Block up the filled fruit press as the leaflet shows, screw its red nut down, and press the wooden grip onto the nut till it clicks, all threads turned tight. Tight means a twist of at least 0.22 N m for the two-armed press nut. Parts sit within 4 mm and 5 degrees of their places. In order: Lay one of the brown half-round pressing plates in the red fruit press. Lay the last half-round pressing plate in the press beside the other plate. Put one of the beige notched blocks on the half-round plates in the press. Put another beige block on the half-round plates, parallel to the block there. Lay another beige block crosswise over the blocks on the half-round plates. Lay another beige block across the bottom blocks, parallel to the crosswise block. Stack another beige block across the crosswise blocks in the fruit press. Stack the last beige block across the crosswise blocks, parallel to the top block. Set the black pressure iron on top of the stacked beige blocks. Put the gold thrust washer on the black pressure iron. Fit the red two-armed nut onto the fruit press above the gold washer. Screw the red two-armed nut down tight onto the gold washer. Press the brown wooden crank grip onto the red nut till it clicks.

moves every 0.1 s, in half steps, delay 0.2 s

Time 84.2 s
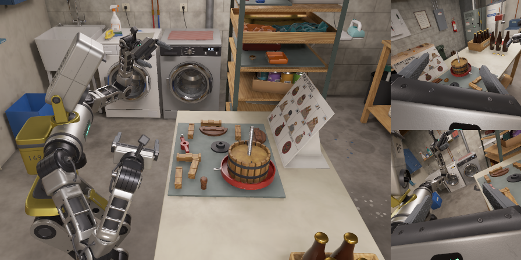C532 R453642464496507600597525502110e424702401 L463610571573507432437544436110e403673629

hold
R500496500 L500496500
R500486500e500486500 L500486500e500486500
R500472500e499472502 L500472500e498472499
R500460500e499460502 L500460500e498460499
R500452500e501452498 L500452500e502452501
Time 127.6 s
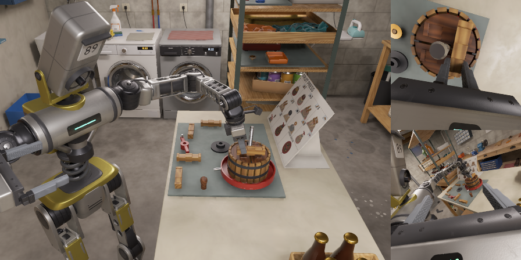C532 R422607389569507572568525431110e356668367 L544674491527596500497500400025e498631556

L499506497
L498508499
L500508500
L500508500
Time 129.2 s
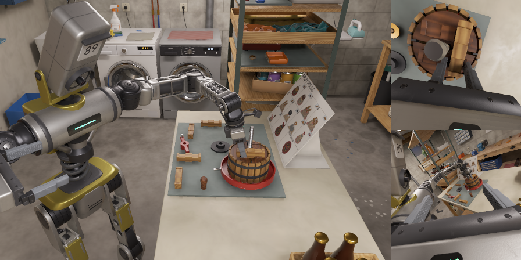C532 R422607389569507572568525431110e356668367 L544676491527596500497500400037e498632556

L455466556500468500500
L448492577500458500500
L444518584500452500500
L445532587500450500500
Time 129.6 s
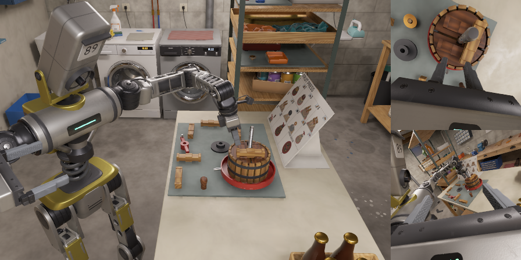C532 R421607389569507572568525431110e356668367 L535668502527596505519500402037e492628564

L446536585500450500500
L446538585502452501500
L446538585502452501500e429472541
L446538585500452500500e425474537
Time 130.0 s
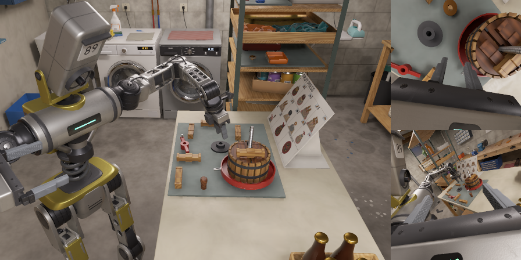C532 R421607389569507572568525431110e356668367 L523675521524596515554500416037e477621577

L446538585500452500500e426470529
L444538584500452500500e427470523
L444538584500452500500e427474518
L445538582502452501500
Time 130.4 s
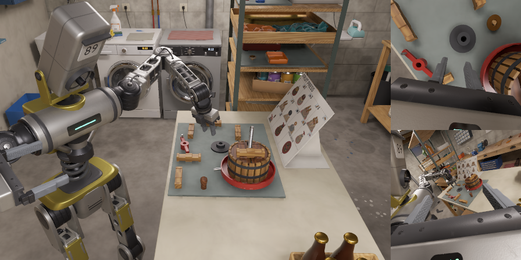C532 R421607389569507572568525431110e356668367 L513683538518596522578500438037e464616582

L445536582502452501500
L449534578500456500500
L454530569500460500500
L462524555502468501500e463496502
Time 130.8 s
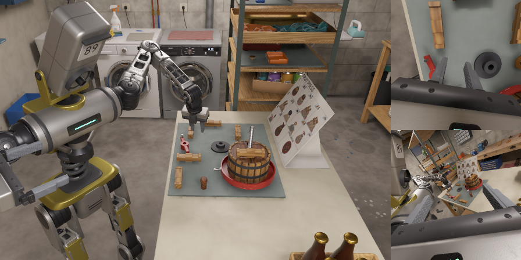C532 R422607389569507572568525431110e356668367 L501691556509596527595500470037e449610586

L472518540502476501500
L485510522500488500500
L497502507500496500500
hold
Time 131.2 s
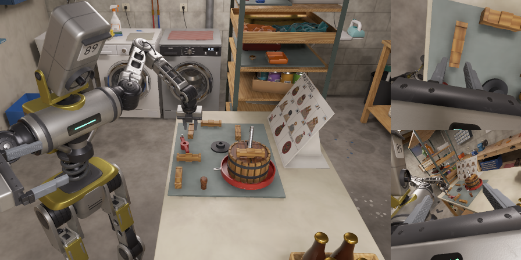C532 R421607389569507572568525431110e356668367 L493696567503596529600500492037e440608586

L501500498
L500504500
L502520505
L503538508500498500500
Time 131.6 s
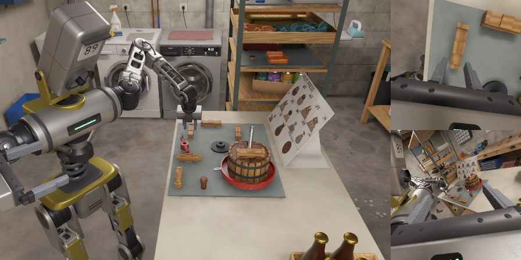C532 R422607389569507572568525431110e356668367 L493696567502596529600500493037e439608586

L503540508
L501530507
L500516504
hold
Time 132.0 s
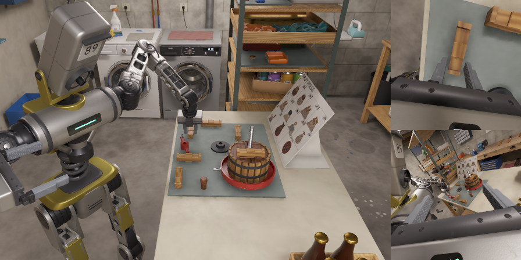C532 R422607389569507572568525431110e356668367 L494704569502596529600500493037e443610586

hold
hold
L500500500500500500463
hold
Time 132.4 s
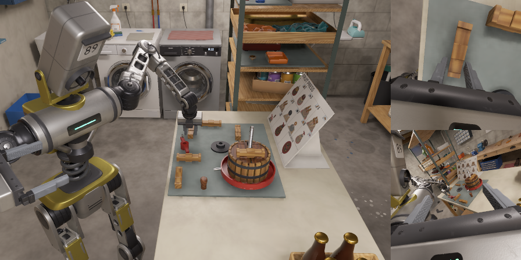C532 R422607389569507572568525431110e356668367 L494705569502596529600500493037e444610586

hold
hold
L502486496
L505464494500504500500
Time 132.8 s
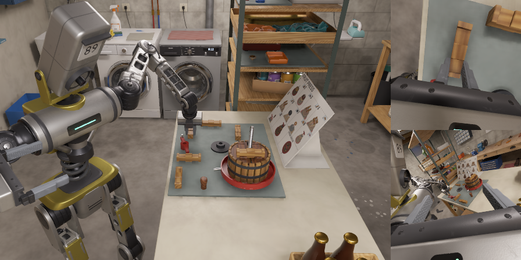C532 R422607389569507572568525431110e356668367 L494705569502596529600500493025e444610586

L519450478500516500500
L539446455500534500500
L557452436500546500500e537510498
L564460426500552500500e550520497
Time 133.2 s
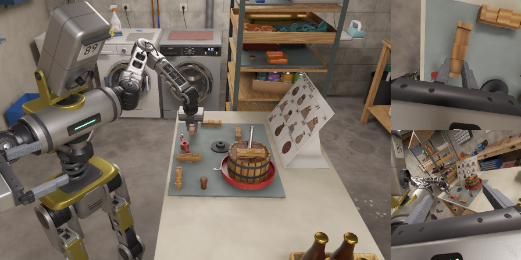C532 R421607389569507572568525431110e356668367 L498695564506596528598500480025e444608586

L566464423500556500500e558522495
L566466423500556500500e562522492
L567468421500556500500e566526487
L568468419500556500500
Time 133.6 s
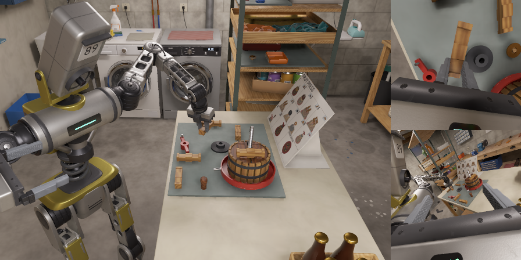C532 R422607389569507572568525431110e356668367 L511688549516596525584500446025e453612585

L567468421500556500500
L567468421501556498500
L565468420499556497500
L565468420498556499500
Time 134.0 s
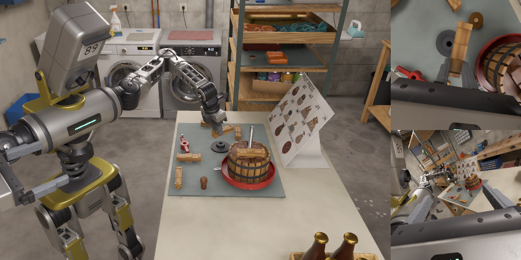C532 R422607389569507572568525431110e356668367 L525680531524596516554501416025e468617581

L561472423500552500500
L557478427500548500500
L545486438499540497500
L529500454499528497500
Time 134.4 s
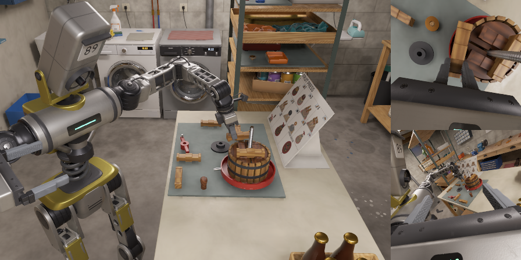C532 R422607389569507572568525431110e356668367 L539674514528596505516500401025e482624573

L516506472499516497500
L508504488500506500500
hold
L500500500
